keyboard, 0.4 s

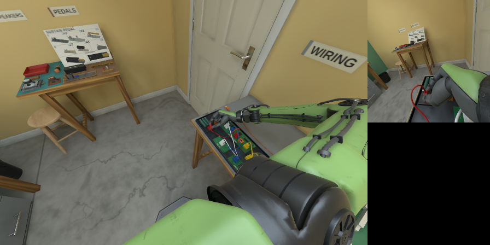R 159 546 416, -68 66 -33, -42 1 91, 2, tips 16 35 125, 16 60 126, 6 45 62, -10 44 56. Base. Head -29 52. Camera 588, 0 78 62, 100 0 0

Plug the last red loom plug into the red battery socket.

> d2 f1 w1 x2
